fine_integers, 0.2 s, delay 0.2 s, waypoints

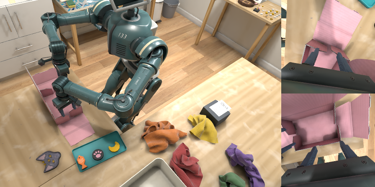R 428 -63 144, 7 0 -100, -3 -100 0, 74. L 486 104 80, 1 -1 -100, 99 15 1, 59. Base. Camera 639 759 985, -46 -45 -76, -78 62 10
42786,-6299,14360,-31373,419,-1157,7427,48639,10409,8011,20364,23712,-33,5867,0,0,0

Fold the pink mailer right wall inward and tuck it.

46076,-18352,16878,-29121,429,-71,5076,48874,10599,7118,20376,23851,-102,5918,9,7,-5
